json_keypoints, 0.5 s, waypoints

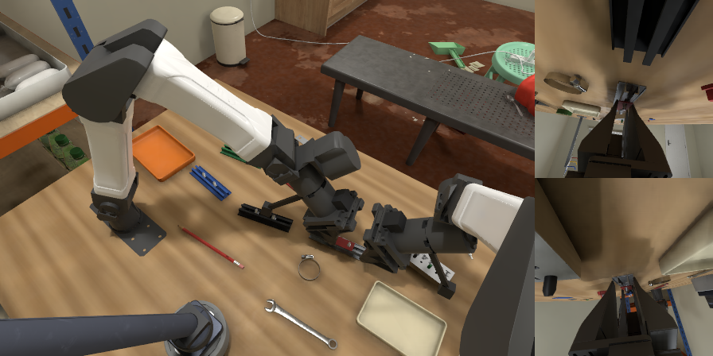R 313 -150 16, -16 70 -70, -97 -22 0, 30. L 298 -76 19, 13 -64 -76, 98 21 0, 20. Camera -9 -165 583, 48 40 -78, 63 -78 -1
{"right": {"points": [332.5, -233.1, 100.1, 337.7, -143.9, 16.0, 288.5, -155.2, 16.2]}, "left": {"points": [281.5, 0.4, 109.8, 317.0, -72.3, 19.0, 278.3, -80.5, 19.1]}}

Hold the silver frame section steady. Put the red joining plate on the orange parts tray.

{"right": {"points": [332.6, -233.1, 100.1, 335.4, -144.4, 16.1, 290.8, -154.7, 16.2]}, "left": {"points": [281.8, 0.1, 110.0, 314.9, -73.4, 19.4, 281.2, -80.5, 19.4]}}
